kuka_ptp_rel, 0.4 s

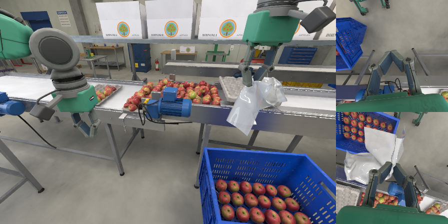R joints 161 18 35 95 -26 -80 36, 442 -203 1289, 0 0 -100, 0 100 0, 2. L joints 143 35 48 114 -53 -71 56, 425 217 1146, 0 0 -100, 1 100 0, 0. Torso joints 364. Base. Head 0 31. Camera 133 -4 1391, 86 0 -52, 0 -100 0

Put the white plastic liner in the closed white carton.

R: PTP_REL {A1 0.12, A2 0.07, A3 -0.01, A4 0.14, A5 0.00, A6 0.03, A7 0.03}
R: GRIP(0.0)
L: PTP_REL {A1 0.08, A2 0.01, A3 0.02, A4 0.11, A5 0.01, A6 0.01, A7 0.09}
SET_base({forward 6.2, left 73.4, turn_left 11.08})
